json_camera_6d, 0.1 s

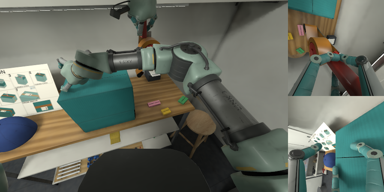R -332 -85 465, -74 2 68, 42 80 43, 85, tips 0 -50 147, 44 25 146, -45 24 147. L -9 -270 422, -3 8 100, -84 -54 2, 14, tips 0 14 143, 7 7 137, -17 -13 146. Base. Head 0 45. Camera 1374, 0 -71 -71
{"right": {"position": [-0.332, -0.085, 0.465], "rotation": [0.531, -0.600, 0.598, 0.420, 0.799, 0.430], "gripper": 0.085, "thumb": [0.000, -0.050, 0.147], "index": [0.044, 0.025, 0.146], "middle": [-0.045, 0.024, 0.147]}, "left": {"position": [-0.009, -0.270, 0.422], "rotation": [-0.542, 0.836, -0.083, -0.840, -0.543, 0.020], "gripper": 0.014, "thumb": [0.000, 0.014, 0.143], "index": [0.007, 0.007, 0.137], "middle": [-0.017, -0.013, 0.146]}, "base": [0.000, 0.000, 0.000], "head": [0.001, 0.782]}

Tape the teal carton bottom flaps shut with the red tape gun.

{"right": {"position": [-0.333, -0.081, 0.470], "rotation": [0.534, -0.600, 0.596, 0.426, 0.799, 0.423], "gripper": 0.085, "thumb": [0.000, -0.050, 0.147], "index": [0.039, 0.033, 0.146], "middle": [-0.038, 0.034, 0.147]}, "left": {"position": [-0.033, -0.242, 0.440], "rotation": [-0.556, 0.827, -0.085, -0.830, -0.557, 0.019], "gripper": 0.018, "thumb": [0.001, -0.003, 0.134], "index": [-0.020, 0.004, 0.116], "middle": [0.014, 0.023, 0.108]}, "base": [0.000, 0.000, 0.000], "head": [0.002, 0.781]}
